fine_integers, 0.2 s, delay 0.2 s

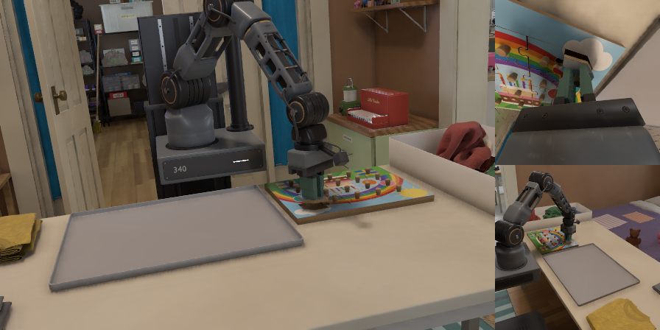R 499 232 51, 0 0 -100, 54 -84 0, 11. Base. Camera 1554 -85 424, -95 16 -26, 19 98 -9
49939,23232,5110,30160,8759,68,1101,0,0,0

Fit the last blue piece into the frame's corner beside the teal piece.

49934,23201,3514,30203,8632,35,3,7,1,1
